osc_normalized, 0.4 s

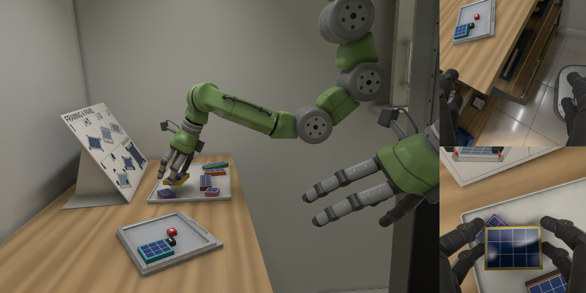R 537 -385 65, 38 -27 -88, -56 -83 1, 67, tips 18 -42 147, 18 42 147, -18 44 147, -18 -43 147. L 350 165 140, 33 -62 -71, -94 -17 -28, 126, tips 18 74 147, 18 -74 147, -18 -74 147, -18 74 147. Base. Camera 665 527 350, -29 -93 -23, -95 31 -5

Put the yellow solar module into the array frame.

[0.212, 0.508, 0.018, 0.011, 0.007, 0.462, -0.06, 0.000, 0.000, 0.000, 0.000, 0.000, 0.000, 0.000, -0.011, -0.005, 0.000, 0.001, -0.006, 0.000, 0.000, 0.000, 0.000, 0.000, 0.000, -1.00, 0.000, 0.000, 0.000, 0.000, 0.000, 0.000, 0.000, 0.000, 0.000, 0.000, 0.000, 0.000, 0.000, 0.000, 0.000]
